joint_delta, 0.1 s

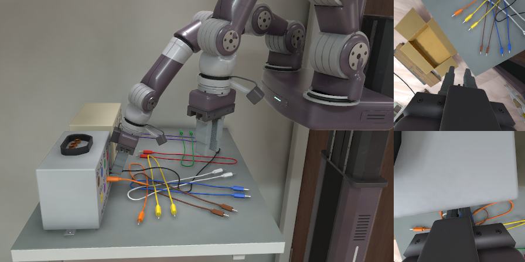R joints -28 70 17 52 -23 26 48, 586 54 67, 35 -1 -94, 0 -100 1, 12. L joints 23 20 14 118 6 26 -74, 366 309 239, 4 -4 -100, -72 -70 0, 25. Torso joints 861. Base. Camera 465 989 524, -10 -93 -34, -99 10 4

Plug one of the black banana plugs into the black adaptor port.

R506522484468489500502488 L496508498492497504507500 B500500500
